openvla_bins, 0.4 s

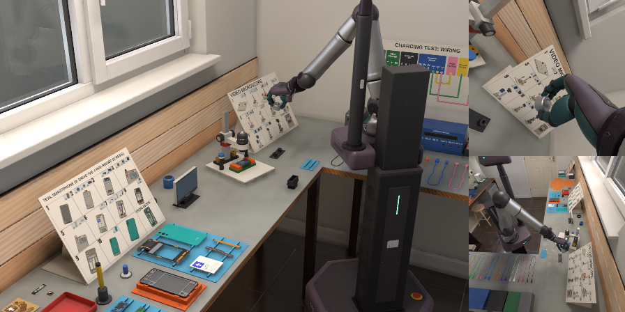R 190 -229 2481, -1 59 81, -87 -40 29, 28, tips 15 24 124, 24 67 125, 5 68 125, -10 43 56, -22 42 51. Base. Camera 1053, -1 -91 -42

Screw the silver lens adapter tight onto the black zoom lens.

82 155 72 118 135 118 36 128 128 128 128 128 128 128 128 128 128 128 128 128 128 128 128 128 128
